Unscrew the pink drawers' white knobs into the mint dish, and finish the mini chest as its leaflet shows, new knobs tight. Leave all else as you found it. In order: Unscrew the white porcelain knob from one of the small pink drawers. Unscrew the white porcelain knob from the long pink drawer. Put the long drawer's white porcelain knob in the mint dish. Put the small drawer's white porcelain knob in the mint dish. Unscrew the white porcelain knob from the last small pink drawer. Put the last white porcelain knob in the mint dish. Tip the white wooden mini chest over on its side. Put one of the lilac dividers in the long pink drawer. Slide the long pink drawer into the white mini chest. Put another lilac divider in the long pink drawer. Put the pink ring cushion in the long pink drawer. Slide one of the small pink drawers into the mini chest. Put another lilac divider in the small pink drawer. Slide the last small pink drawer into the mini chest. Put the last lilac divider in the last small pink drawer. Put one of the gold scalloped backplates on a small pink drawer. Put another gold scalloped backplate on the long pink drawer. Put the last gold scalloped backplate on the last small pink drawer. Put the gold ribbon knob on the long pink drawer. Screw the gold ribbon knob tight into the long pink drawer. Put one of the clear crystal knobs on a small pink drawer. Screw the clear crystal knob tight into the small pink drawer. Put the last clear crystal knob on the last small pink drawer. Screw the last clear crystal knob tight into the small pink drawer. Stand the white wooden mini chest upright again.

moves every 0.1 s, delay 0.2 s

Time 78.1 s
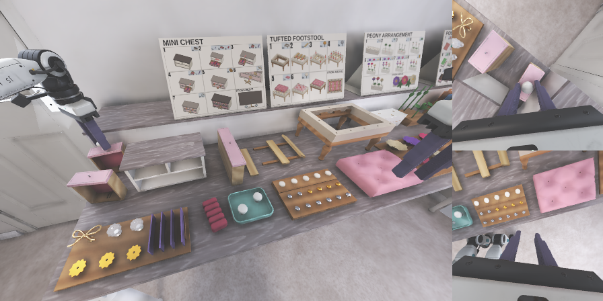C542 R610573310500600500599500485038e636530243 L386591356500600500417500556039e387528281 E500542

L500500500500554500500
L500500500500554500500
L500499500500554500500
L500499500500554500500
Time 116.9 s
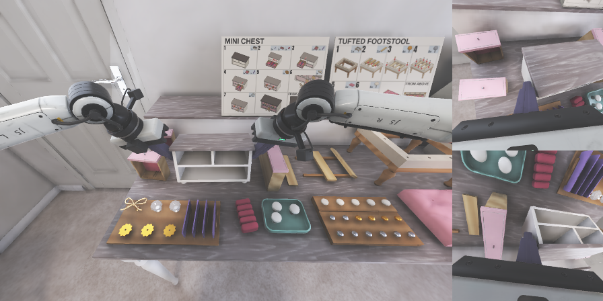C542 R522591345471590534404474488000e608530286 L455591343527590535596474493000e379537273 E500542

R489493492490498502500 L512492493490502498500
R489493492490498502500 L512493492490502498500
R489494492490499502500 L512494492490502497500
R489496492490499502500 L511496493489502497500
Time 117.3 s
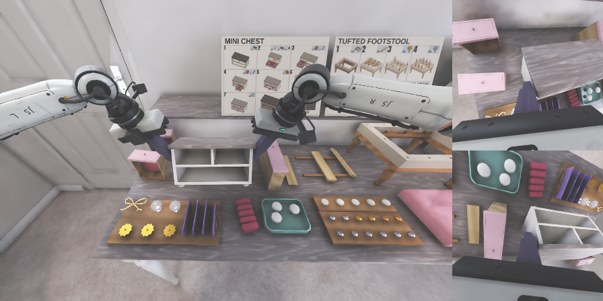C542 R522589341472594517404473492000e605529289 L456589340527594518596473497000e382536277 E500542

R489497491490498502500 L511497493489501498500
R489498492490498502500 L512498492489501498500
R489500492490499502500 L512500492490502497500
R488503493492499502500 L511503494492502497500
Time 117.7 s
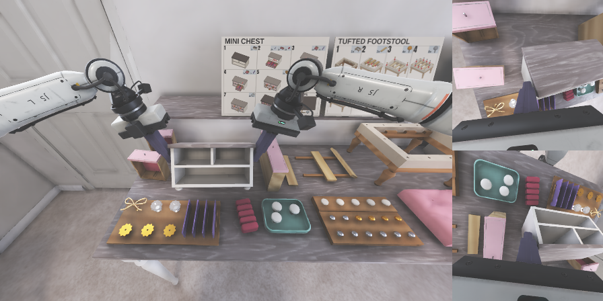C542 R523589338472596500404472497000e600529292 L456589337528596501596472502000e387535281 E500542

R488505496495499503500 L511505497495502498500
R489505499 L512505500
R489504503 L512504504
R489503508 L511503508501501497500
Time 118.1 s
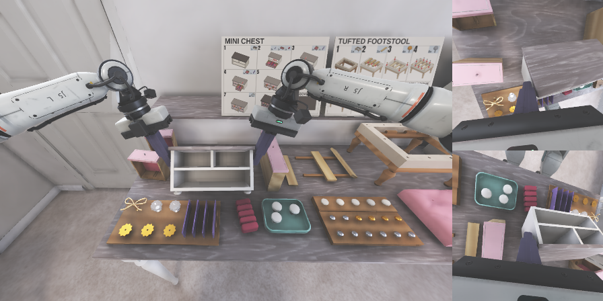C542 R523592336473595487404472501000e596531294 L456591335528595488596473506000e390536285 E500542

R489505513 L511504513
R489505513 L511505514
R489505512 L512506512
R489506512 L511506512
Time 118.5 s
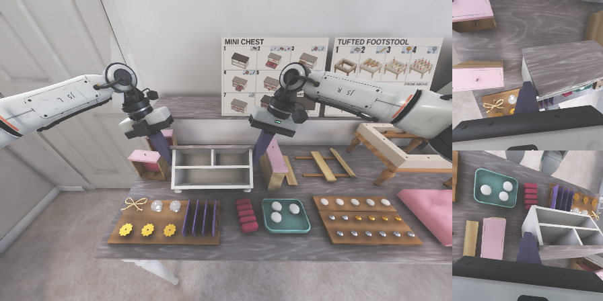C542 R523593340472595486404472501000e594533296 L455593338528595487596472506000e393537287 E500542

R489506512 L511506512
R489506511 L511506512
R489506510 L511507511
R489507510501499502500 L511508511
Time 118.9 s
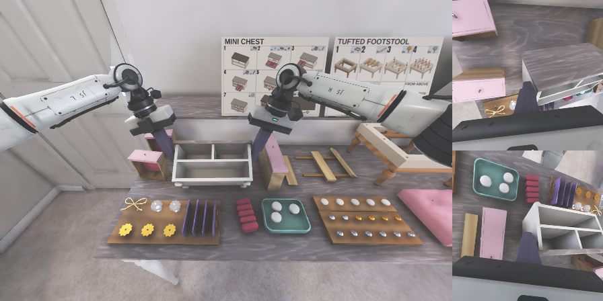C542 R522595346472595486404472501000e590534298 L456595344528595487596472506000e397538290 E500542

R489507510 L511508510
R488508509 L511509510
R488508509 L512509509
R488508508 L512509508
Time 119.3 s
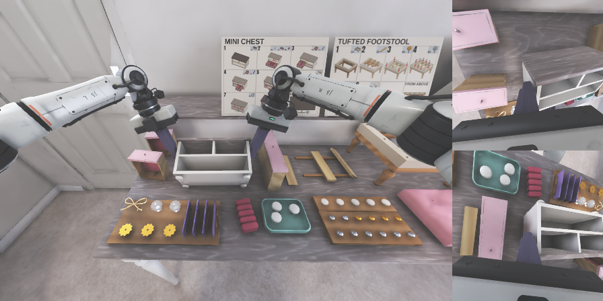C542 R522597351473595486404473501000e585535299 L455597349528595487596473506000e401538292 E500542

R488508507 L512509507
R487507505 L512508505
R487506504 L513507505
R487504504 L513506505
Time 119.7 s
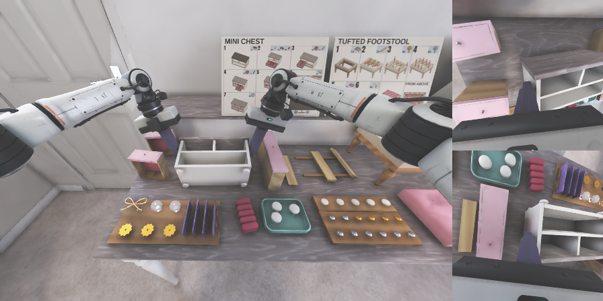C542 R522601355473595486404473501000e580536301 L455600353527595487596473506000e405539294 E500542

R486503503 L513504504
L513504503
hold
hold
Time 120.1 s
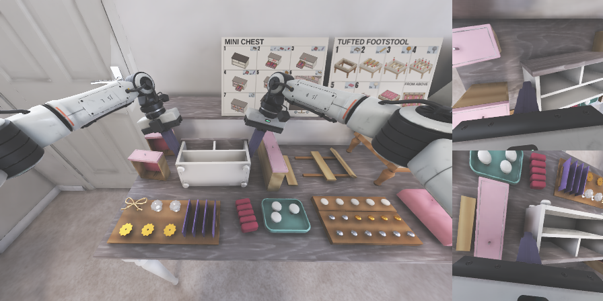C542 R522603357473595486404473501000e577538302 L455602356527595487596473505000e407540296 E500542

R490503501 L509504502
R494503501 L506504502
R497503501 L503504502
R500503501 L499504502
R502503502 L498504502
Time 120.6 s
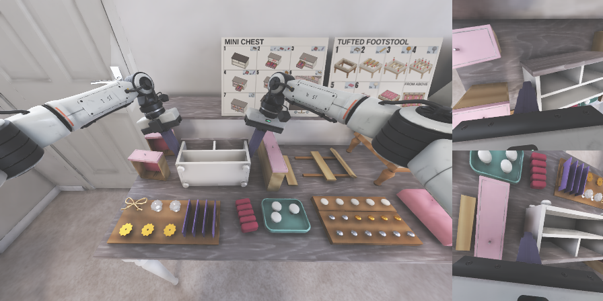C542 R522603357473595486404472500000e578538302 L455602356528595487596472505000e407541296 E500542

R502502501 L498503501
R502500500
L499499500
hold
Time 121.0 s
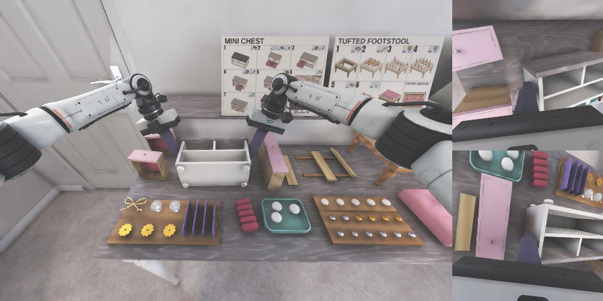C542 R523603357471595487404470500000e580538301 L454603356530595488596471505000e406541295 E500542

hold
R501487500 L499486500
R503473500 L498470499
R507465500501500498500 L500461493501500501500
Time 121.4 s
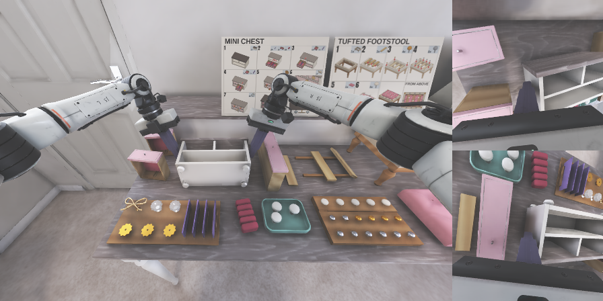C542 R523603357471595487405470500000e580538301 L454603356530595488595471505000e405541295 E500542

R514465500502500494540 L503463485501500503519
R527471501505500488540 L508475470502501505500
R539479502507501483540 L513490456502501506500
R539484502507501483540 L515498450502501506500
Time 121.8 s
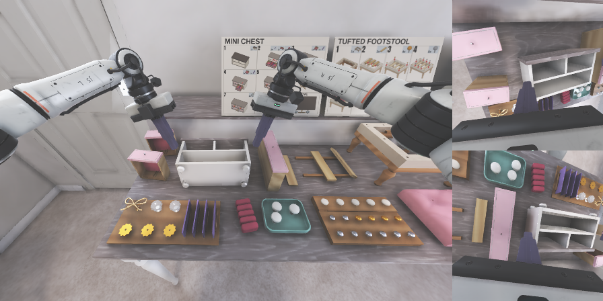C542 R528588358477597490403476499000e581531300 L455587351527596490596473504000e403534293 E500542

R532488501506501486540 L516501450502501506500
R518493501504501492500 L516501449502501506500
R505498500501500497500 L516501449502501506500
R500500500 L516503450501501506500e498493498
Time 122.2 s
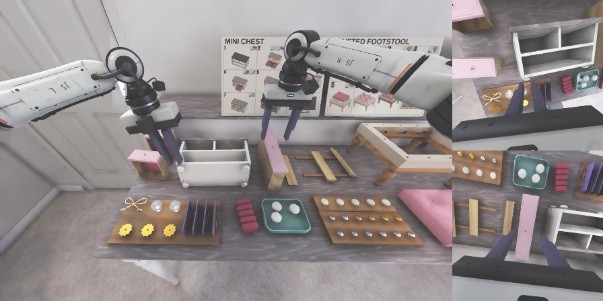C542 R543581358499600500400499500072e587522297 L462586329517598494599483502019e393532287 E500542

L515508452501501506500e504492502
L512522461501501506500
L508536474501501506500
L504538487501500505500
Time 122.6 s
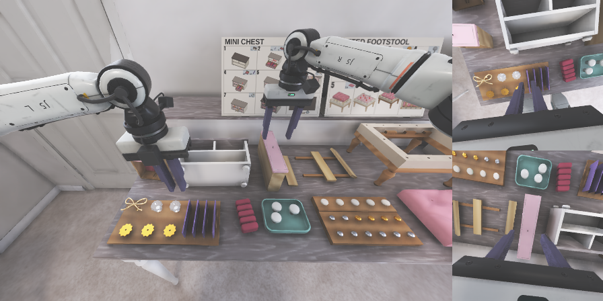C542 R544581358500600500400500499072e587522297 L468589308507600498600493500019e392529286 E500542

L501532496501500504500
L500518499
L500506500
hold
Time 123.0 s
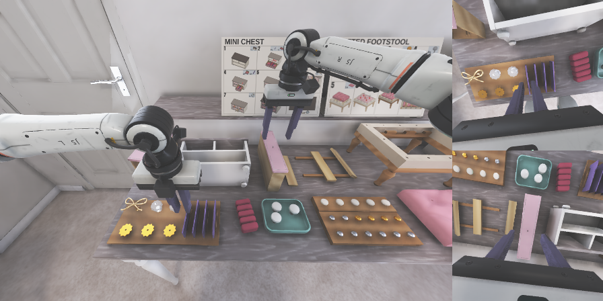C542 R544581358500600500400500499072e587522297 L470604302500600500600500500019e396534289 E500542

hold
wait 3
R500511500 L501508500
R500522500 L501517500
R500526500 L501520500
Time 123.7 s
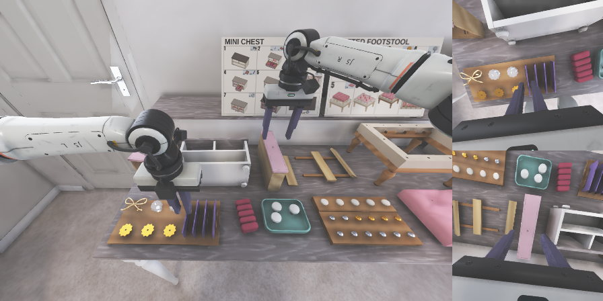C542 R544581358500600500400500499072e587522297 L470604303500600500600500500019e396535289 E500542

R500523500 L501518500
R500520500 L500516500
R500517500 L500514501501501500500
R500510500 L500508500
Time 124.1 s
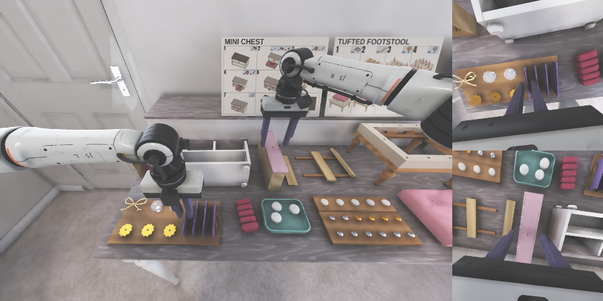C542 R544592358500600500400500499072e588527298 L470612303500600500600500500019e396539289 E500542

hold
hold
R500500500 L500500500
R500500500500500501460 L500500500500500500481
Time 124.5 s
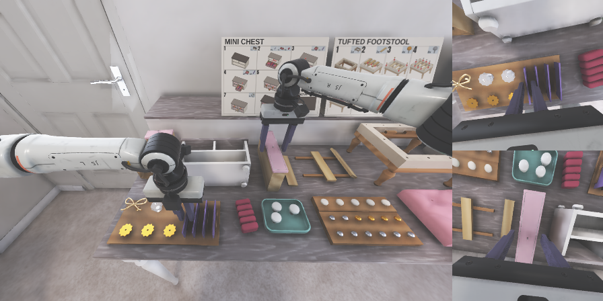C542 R544596358500600500400500499072e588529298 L470616303500600500600500499019e397541289 E500542

R500500500500500501460
R500500500500500500460
hold
R500500500500500500460
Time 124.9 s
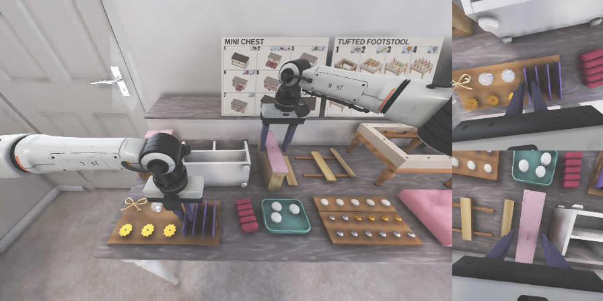C542 R544596358499600500400499499070e589529298 L470616303500600500600500499013e396541289 E500542

R500500500500500500490
R500500500500500500490
R500500500500500500490
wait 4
R501486500
R501470500500498500500
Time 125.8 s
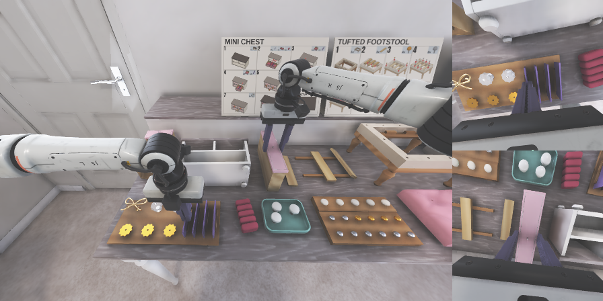C542 R544596358500600500400500499049e589529298 L470616303500600500600500499003e397541289 E500542

R503457500501484505500 L500500500
R508452499502470509500
R517451499503463511500
R522454498505461512500 L500498500
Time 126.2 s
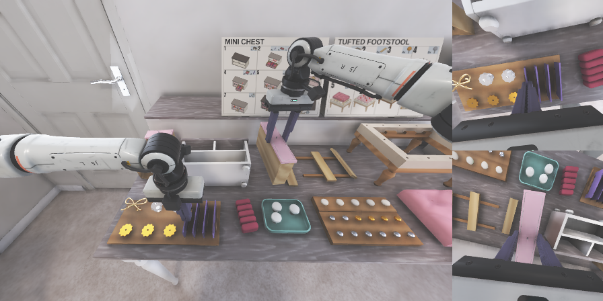C542 R545582358495600501402495482049e590524296 L470616303500600500600500499003e397541289 E500542

R528459496507460512500 L500487500
R533463493509459512500 L500473500
R534468488512459512500 L501463500500502499500e497480498
R533473484514459512500 L503458500500506497500e498479497
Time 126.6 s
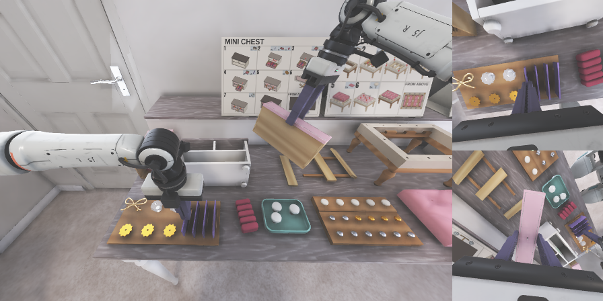C542 R556563357476597500432483428049e598520291 L470612303500600500600500499003e396540289 E500542

R530478478516459512500 L511456502500515495500e498482498
R525483473518460513500 L519457504501522492500e503484500
R518489468520462513500 L531463507502524491500
R511494464521463512500 L540469509503525490500
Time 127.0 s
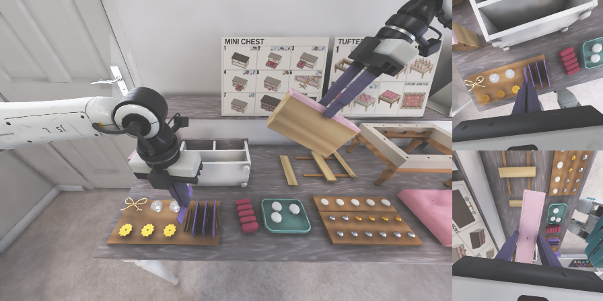C542 R570551349457590501491497400049e611522283 L474593303507600501598494482003e395531288 E500542

R504498461523463512500 L545473511503524490500
R498502459525464513500e527520462 L545475511505523490500
R493506460527466513500e525517457 L545475511506523490500
R489510463528467512500 L545474511507523490500
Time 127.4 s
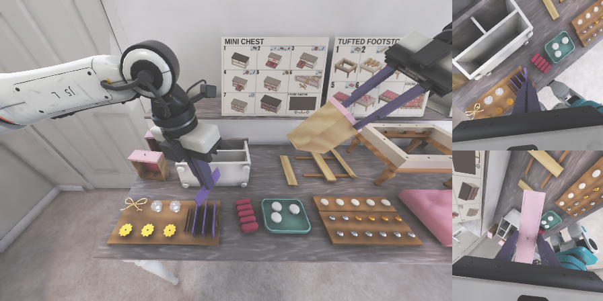C542 R574549332439579501543534416049e625530269 L491579308521598500583482447003e403527293 E500542

R488514469529469512500 L546474511508523490500
R490516476529472512500 L546475511509523490500
R493515483526477511500 L545475511510522490500
R494513490520483508500 L545474511510522490500
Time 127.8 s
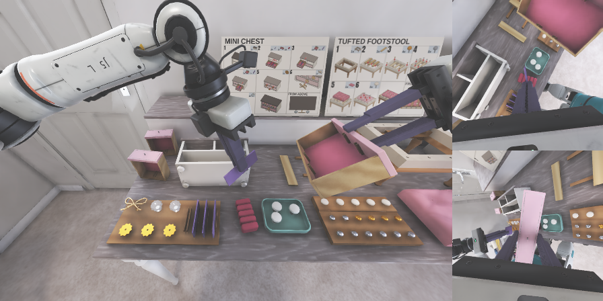C542 R570554317425566501562572468049e634537250 L512567313535594500555479419003e416526298 E500542

R497507496511491504500 L544474511511522490500
L544475511512521489500
R500500500 L545477511513519489500
L543484509512517491500
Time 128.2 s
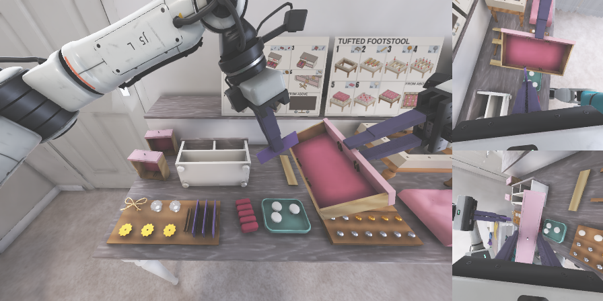C542 R568558313418558500558582500049e637539242 L532555317548587500521488403003e430525301 E500542

L533500506507511495500
L521514502
L510512500501500499500
hold
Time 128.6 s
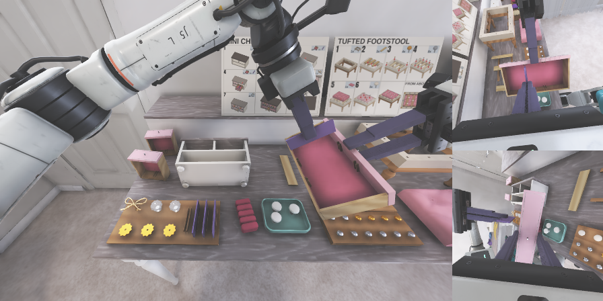C542 R568558313418558500558582500049e636539242 L548552321557582499500500400003e442525302 E500542

hold
hold
L500501500
hold
hold
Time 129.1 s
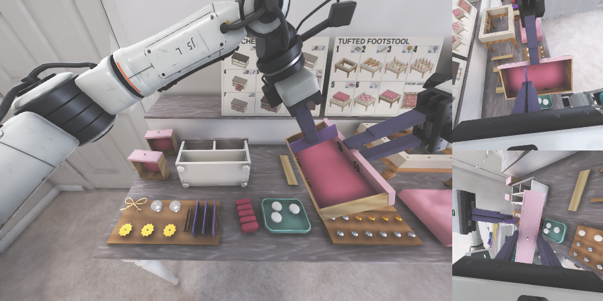C542 R568558313418558500558582500049e637539242 L550554321557582500500500400003e444526302 E500542

hold
L502503500500500500508
L504507501499501500500
L505507501
L504504500500500500500
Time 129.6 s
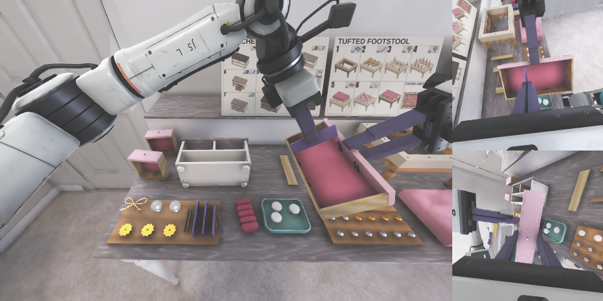C542 R568558313418558500558582500049e637539242 L550555321557582500500500400003e444527302 E500542

L503502499
L503501500
L503502500500500499500
L503503500
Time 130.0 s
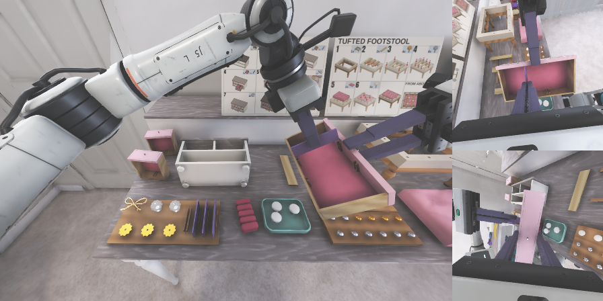C542 R568558313418558500558582500049e637539242 L552557321557582499499500400003e446528302 E500542

L502505500500500497500
L501505500500500496500
L501504500500500497500
L501503500500500498500
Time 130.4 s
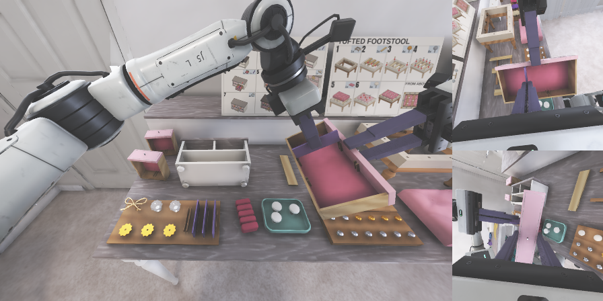C542 R568558313418558500558582500049e637539242 L553558321559581499499500400003e445530302 E500542

L501502501500500498500
L500501502
L500500502
L501501502
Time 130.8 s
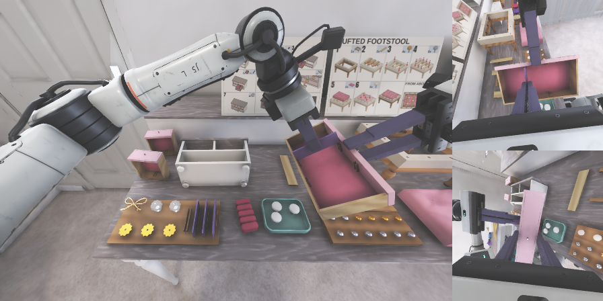C542 R568559313419558500558581499049e637539242 L553560321562578499499500400003e443532303 E500542

L501501502
R500500500500499501500
L500501500
L501501499500499500500
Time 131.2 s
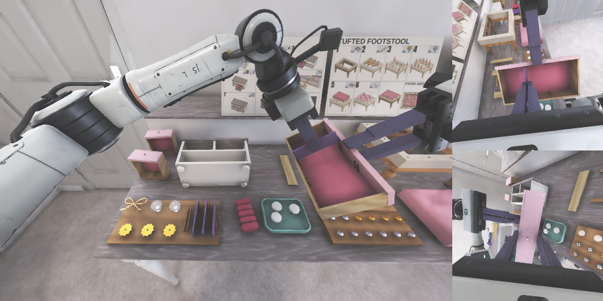C542 R568558313418558500558582500049e637539242 L554560322563578499499499400003e443532303 E500542

L501501499499499502500
L502501499500499503500
L502501499501500502500
L501501498501502501500
